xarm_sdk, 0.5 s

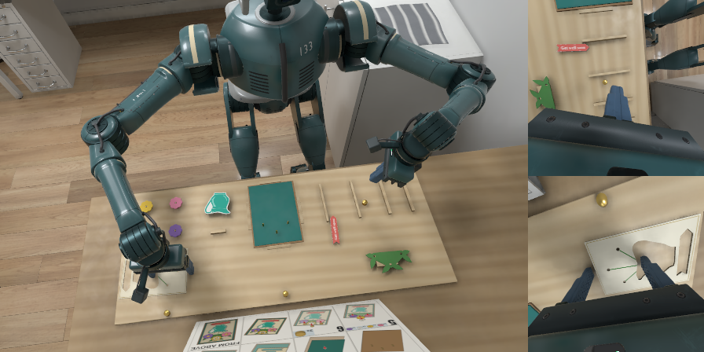R 553 -356 18, 0 0 -100, -10 -100 0, 84. L 439 170 107, -12 -29 -95, -92 39 0, 0. Base. Camera 821 -126 851, -51 3 -86, 16 99 -5
right.set_servo_cartesian([552.8, -355.6, 18.1, -179.9, 0.0, -5.5])
right.set_gripper_position(648)
left.set_servo_cartesian([438.8, 169.8, 106.7, 179.9, -18.2, -113.0])
left.set_gripper_position(0)
base.move(0.0, 0.0, 0.0)

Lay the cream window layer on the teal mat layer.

right.set_servo_cartesian([552.3, -356.3, 17.0, -179.9, 0.0, -5.5])
right.set_gripper_position(463)
left.set_gripper_position(1)
base.move(-0.2, 0.0, 0.0)
